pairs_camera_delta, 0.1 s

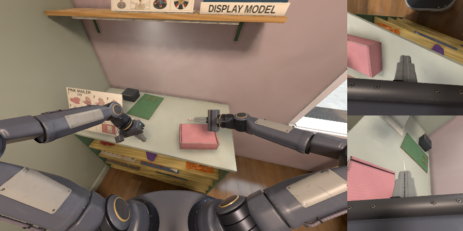R 132 22 660, -79 -4 61, 0 -100 -7, 0. L -158 126 612, 43 64 64, -90 28 32, 0. Base. Head 0 46. Camera 697, 0 -70 -72

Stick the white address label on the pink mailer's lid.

R: position x=+0 y=+0 z=+0 rotation rx=+0.0 ry=+0.1 rz=-0.1 | L: position x=+0 y=+0 z=+0 rotation rx=+0.0 ry=+0.1 rz=-0.1 | base forward=-15 left=-26 turn_left=-1.4
